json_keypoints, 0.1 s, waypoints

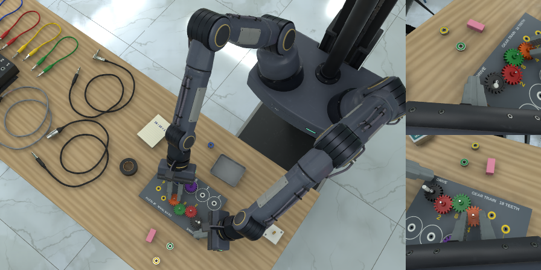R 637 -183 45, 52 24 -82, 42 -91 0, 19. L 691 -52 34, 34 -51 -79, -83 -56 0, 0. Base. Camera 876 71 1338, -33 -21 -92, -57 82 1
{"right": {"points": [573.9, -212.0, 143.2, 628.4, -165.0, 45.3, 644.8, -200.2, 45.2]}, "left": {"points": [650.2, 8.6, 128.7, 682.3, -57.9, 33.6, 698.9, -46.8, 33.5]}, "base": [0.0, 0.0, 0.000]}

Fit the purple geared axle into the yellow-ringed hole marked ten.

{"right": {"points": [567.2, -209.0, 165.4, 622.2, -163.0, 67.2, 638.1, -198.4, 67.2]}, "left": {"points": [650.1, 9.5, 125.2, 681.5, -57.4, 30.1, 698.4, -46.3, 30.1]}, "base": [-0.1, 0.2, 0.000]}
